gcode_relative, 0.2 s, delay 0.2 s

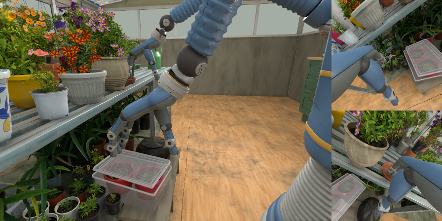R 928 -378 592, 1 0 -100, 100 -6 1, 154, tips 26 -17 196, 37 167 198, 7 168 200, -22 168 194. L 774 119 417, 0 0 -100, -100 0 0, 154, tips 26 17 196, 37 -167 198, 7 -168 200, -22 -169 194. Camera 620 641 712, 16 -94 -30, -99 -16 -1

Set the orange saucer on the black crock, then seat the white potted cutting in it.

T1 G91 G1 X-14.4 Y5.2 Z0.3 A0.2 B-0.1 C-0.1 S153.6
